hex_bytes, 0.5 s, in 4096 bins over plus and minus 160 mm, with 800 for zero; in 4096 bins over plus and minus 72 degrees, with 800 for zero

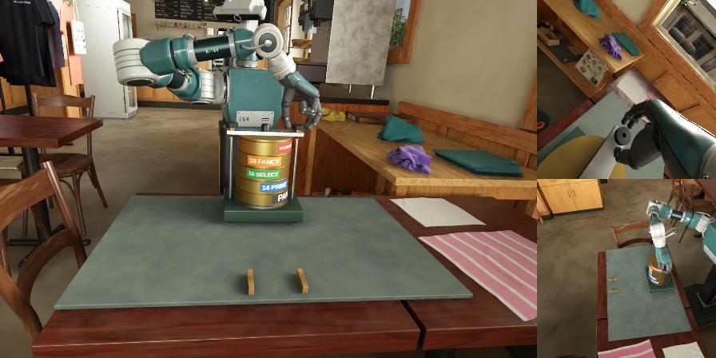R 87 152 894, -2 100 -1, 95 2 30, 41, tips 15 19 125, 23 75 125, 6 75 125, -10 40 66, -21 39 60. Base. Camera 412, 2 33 95, 100 -6 0

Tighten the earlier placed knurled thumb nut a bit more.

806805804800800800C2980187280180078E80080078E800800800800800800800800800800
